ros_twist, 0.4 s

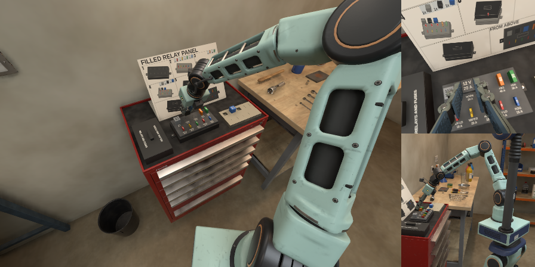R 563 258 114, 42 28 -86, 56 -83 0, 25. Camera -3 143 609, 65 6 -76, 9 -100 0

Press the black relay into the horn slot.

twist: {linear: {x: -0.006, y: 0.010, z: -0.033}, angular: {x: 0.00, y: 0.00, z: 0.00}}
gripper: {position: 0.000}
